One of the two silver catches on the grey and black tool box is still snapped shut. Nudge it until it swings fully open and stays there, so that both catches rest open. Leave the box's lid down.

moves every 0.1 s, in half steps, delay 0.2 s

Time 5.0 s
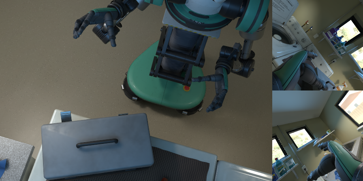C570 R491737379493496400409459508096t515488623i521606624m504606625r487607622l472604602e496832441 L585783350410494456456500590096t515512623i521394624m504394625r487393622l472396602e659858413

hold
Rt507504501i500503499m500501500
Rt537527501i501509496m500509499r500504499
Rt558557487i503525486m500522495r499513495l497504497
Rt552583467i505531479m500539482r497528485l494509493
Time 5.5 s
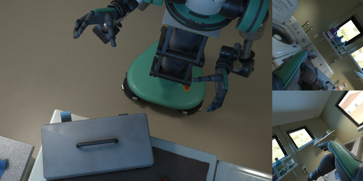C570 R491737379493496400409459508096t519490624i521607624m504607625r487607622l472604602e496832441 L585783350410494456456500590096t515512623i521394624m504394625r487393622l472396602e659858413

Rt513589453i505531475m500536479r495531480l490516486
Rt487564462l491516485
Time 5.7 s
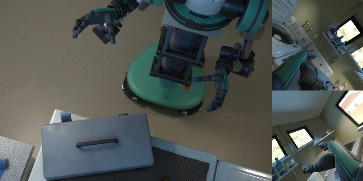C570 R491737379493496400409459508083t562523620i523620617m504621623r487615619l471605602e496832441 L585783350410494456456500590096t515512623i521394624m504394625r487393622l472396602e659858413

Ri501503496m501507493r498509492l494508492
Rt490510494i498495505m501499501r500503497l497503497
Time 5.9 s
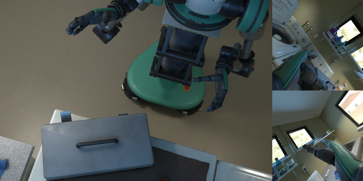C570 R491737379493496400409459508057t580568596i526637605m504643611r485632609l467610598e496832441 L585783350410494456456500590096t515512623i521394624m504394625r487393622l472396602e659858413

Rt495495505i492471523m500477515r500490508l499499500
Rt492480512i490440529m499424516r502451520l502477512
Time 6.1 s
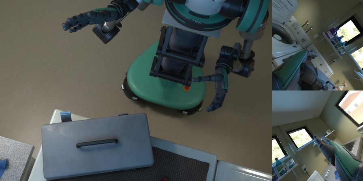C570 R491737379493496400409459508034t564598577i527643597m504651604r483641601l462618591e496832441 L585783350410494456456500590096t515512623i521394624m504394625r487393622l472396602e659858413

Rt481465511i493419521m501403485r505410500l510437506
Rt470456501i497436507m502420458r507412462l515424477
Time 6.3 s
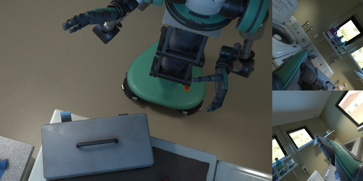C570 R491737379493496400409459508026t560600578i524635606m505646609r483640602l461618592e496832441 L585783350410494456456500590096t515512623i521394624m504394625r487393622l472396602e659858413

Rt472463494r506447447l512447456
Ri500490498
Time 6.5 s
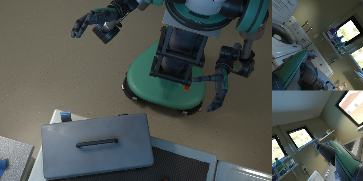C570 R491737379493496400409459508000t552583588i516587628m503580621r484593620l465592605e496832441 L585783350410494456456500590096t515512623i521394624m504394625r487393622l472396602e659858413

Ri500496499m500498493l504498486
Rt495497497m500500495r500500496l501500495
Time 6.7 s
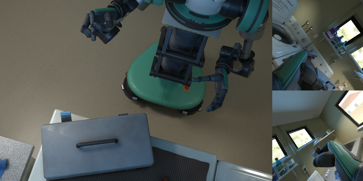C570 R491737379493496400409459508000t532557585i517553626m506545584r490541580l475540577e496832441 L585783350410494456456500590096t515512623i521394624m504394625r487393622l472396602e659858413

R504508496506498505500t498498497
R509522491513494513500i500497499
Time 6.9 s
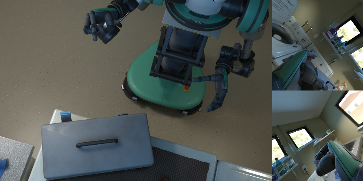C570 R491737379493496400409459508000t524546583i517551626m506544578r490540567l478538562e496832441 L585783350410494456456500590096t515512623i521394624m504394625r487393622l472396602e659858413

R516536483520488520500t499499498
R520548480524486524500t498500499
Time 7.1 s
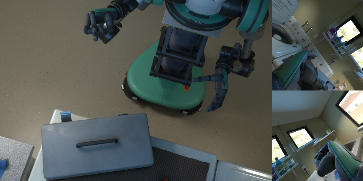C570 R491739379494498400410456506000t523545581i517549625m506544575r490540566l478539560e495833443 L585783350410494456456500590096t515512623i521394624m504394625r487393622l472396602e659858413

R522556476526486526500t498500500
R525560472526486526500
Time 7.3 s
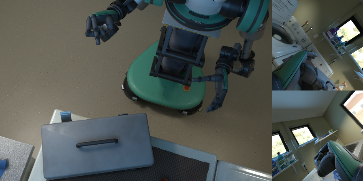C570 R493743377499506400414449498000t523544580i517548625m506544575r490540566l478539560e494835447 L585783350410494456456500590096t515512623i521394624m504394625r487393622l472396602e659858413

R525562470526484526500e484510549
R527564470526484526500e482504549
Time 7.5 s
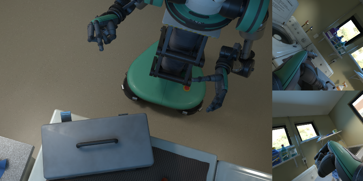C570 R495748375501513401418443491000t521545580i517548625m506544575r490540566l478539560e494836450 L585783350410494456456500590096t515512623i521394624m504394625r487393622l472396602e659858413

R525564468528486527500
R525562468528486527500
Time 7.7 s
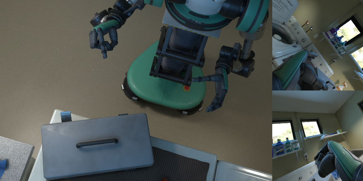C570 R498757371506525403426436479000t521545580i517548624m506544575r490540566l478539560e491838457 L585783350410494456456500590096t515512623i521394624m504394625r487393622l472396602e658858413

R525562468526486526500
R525564466526486526500
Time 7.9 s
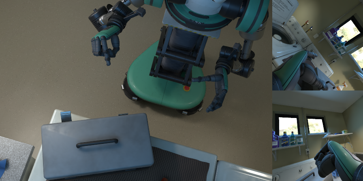C570 R501764368507535407434432469000t521544580i517548624m506544575r490540566l478539560e490837461 L585783350410494456456500590096t515512623i521394624m504394625r487393622l472396602e658858413

R525564464526484524500
R523562464528484525500
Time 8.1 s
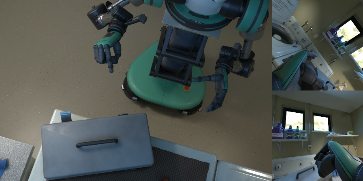C570 R504771364508544411443429459000t521544580i517548624m506544575r490540566l478539560e488836463 L585783350410494456456500590096t515512623i521394624m504394625r487393622l472396602e658858413

R523562464526486526500
R523562464526486526500
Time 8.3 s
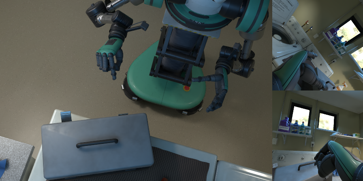C570 R506777362509551415449429452000t521544580i517548624m506544575r490540566l478539560e487835464 L585783350410494456456500590096t515512623i521394624m504394625r487393622l472396602e658858413

R521562462526486526500
R520560458526486526500
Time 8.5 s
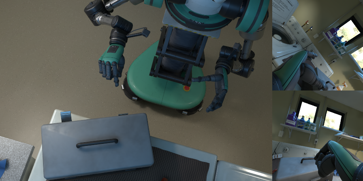C570 R508784358507560421459429443000t521544580i517548624m506544575r490540566l478539560e486833464 L585783350410494456456500590096t515512623i521394624m504394625r487393622l472396602e658858413

R518558457526486526500
R518552459526486524500
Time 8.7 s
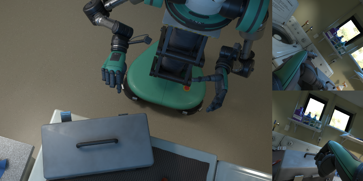C570 R510791354505568427469432434000t521544580i517548624m506544575r490540566l478539560e485831463 L585783350410494456456500590096t515512623i521394624m504394625r487393622l472396602e658858413

R513542465524486522500
R509532471518490518500
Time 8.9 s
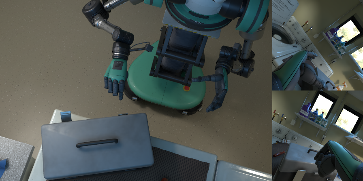C570 R512797350502575434479436426000t521544580i517548624m506544575r490540566l478539560e484829460 L585783350410494456456500590096t515512623i521394624m504394625r487393622l472396602e658858413

R506520482511494511500
R503508492
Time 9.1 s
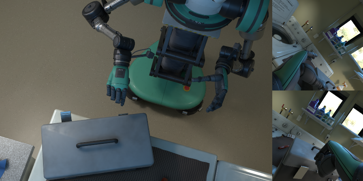C570 R514803345497582443490443419000t521544580i517548624m506544575r490540566l478539560e485826455 L585783350410494456456500590096t515512623i521394624m504394625r487393622l472396602e658858413

R500500500502498502500
hold
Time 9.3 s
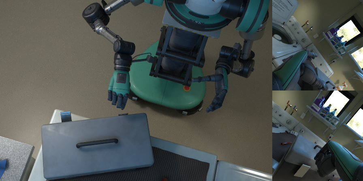C570 R514805344496583445492445417000t521544580i517548624m506544575r490540566l478539560e485826454 L585783350410494456456500590096t515512623i521394624m504394625r487393622l472396602e658858413

hold
R500502498
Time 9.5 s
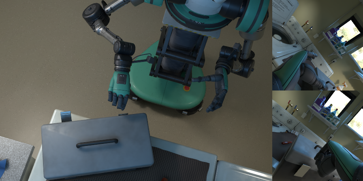C570 R514805344496584445493445417000t521544580i517548624m506544575r490540566l478539560e485826454 L585783350410494456456500590096t515512623i521394624m504394625r487393622l472396602e658858413

R501516490500498500500
R504532482500496500500
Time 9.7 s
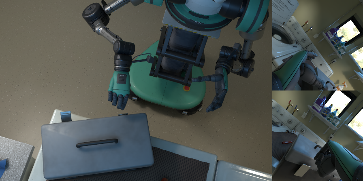C570 R514805344495584446494445416000t521544580i517548624m506544575r490540566l478539560e485826454 L585783350410494456456500590096t515512623i521394624m504394625r487393622l472396602e658858413

R504538482
R501536486
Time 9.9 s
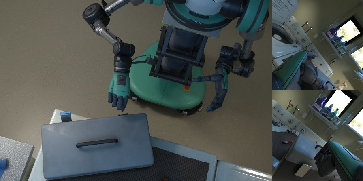C570 R514808342496584446495446416000t521544580i517548624m506544575r490540566l478539560e485827454 L585783350410494456456500590096t515512623i521394624m504394625r487393622l472396602e658858413

R501532492
R502528496i500502501
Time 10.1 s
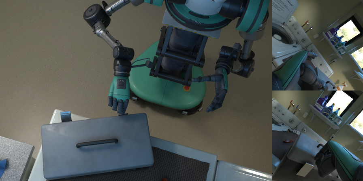C570 R514812340496584446495446416000t521544580i517546624m506544575r490540566l478539560e486828454 L585783350410494456456500590096t515512623i521394624m504394625r487393622l472396602e658858413

R502528502
R501528506
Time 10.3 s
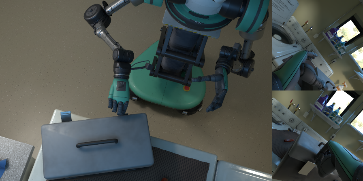C570 R514814340496584445495445416000t521544580i518545624m506544575r490540566l478539560e486829454 L585783350410494456456500590096t515512623i521394624m504394625r487393622l472396602e658858413

R499532512i499503501
R497542516
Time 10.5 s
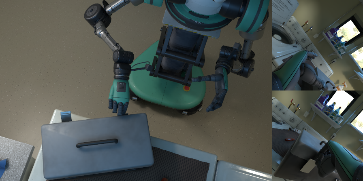C570 R515817341497583445495445417000t521544580i517548625m506544575r490540566l478539560e486830457 L585783350410494456456500590096t515512623i521394624m504394625r487393622l472396602e658858413

R494544518e491502533
R491540515i501494498
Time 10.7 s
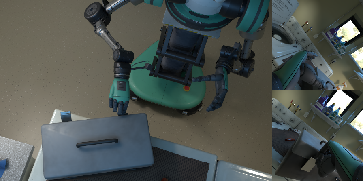C570 R515818342497583444495444417000t521544580i517553626m506544575r490540566l478539560e486831458 L585783351410494456456500590096t515512623i521394624m504394625r487393622l472396602e658858413

R490524519i501491498 L496500496
R492520521i501491497
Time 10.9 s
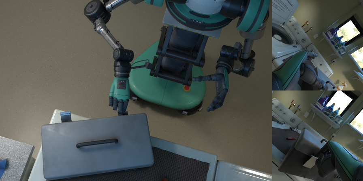C570 R515820345496582443495443418000t521544580i516555627m506544575r490540566l478539560e485830463 L585783351410494456456500590096t515512623i521394624m504394625r487393622l472396602e659858413

R494520520i501493498
R496518518
